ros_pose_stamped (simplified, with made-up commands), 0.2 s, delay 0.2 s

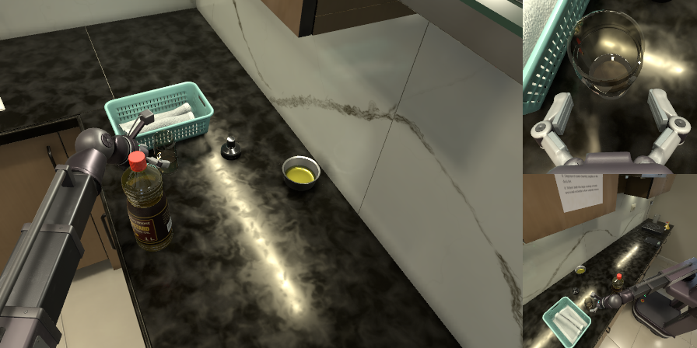R 504 684 61, 66 31 -69, 42 -91 -1, 70. Camera 377 -68 805, 33 59 -74, 90 -44 5
pose: {position: {x: 0.5044, y: 0.6838, z: 0.0612}, orientation: {x: -0.898, y: -0.196, z: -0.385, w: 0.087}}
gripper: {position: 0.0700}

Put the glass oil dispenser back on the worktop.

pose: {position: {x: 0.4352, y: 0.6520, z: 0.0611}, orientation: {x: -0.898, y: -0.196, z: -0.384, w: 0.087}}
